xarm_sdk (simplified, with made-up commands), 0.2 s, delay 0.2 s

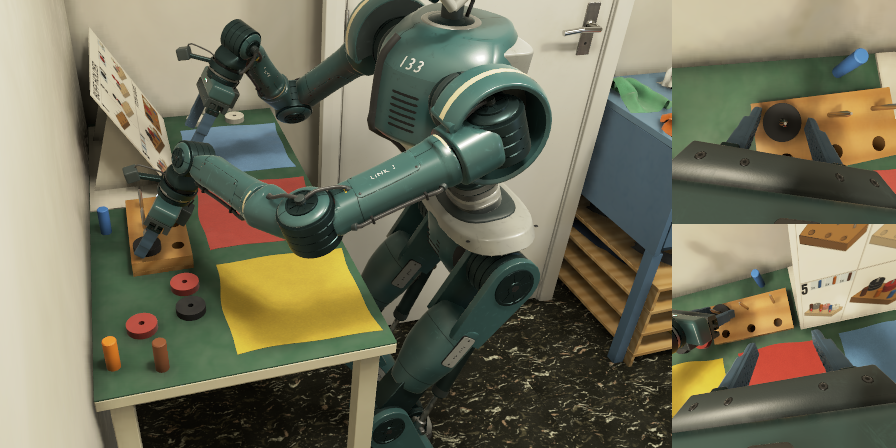R 450 -241 965, 49 0 -87, 0 -100 0, 75. L 572 -69 831, 47 -18 -87, -34 -94 1, 61. Base. Camera 572 1035 1583, -27 -79 -55, -95 30 4
right.set_servo_cartesian([449.5, -241.1, 964.8, -179.9, -29.6, -0.1])
right.set_gripper_position(579)
left.set_servo_cartesian([571.7, -69.4, 831.1, 179.1, -30.1, -19.3])
left.set_gripper_position(471)
base.move(0.0, 0.0, 0.0)

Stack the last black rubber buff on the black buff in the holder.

right.set_servo_cartesian([449.8, -241.4, 964.7, -179.9, -29.6, -0.1])
left.set_servo_cartesian([567.9, -67.5, 848.3, 179.1, -30.1, -19.3])
base.move(0.2, 0.0, 0.0)
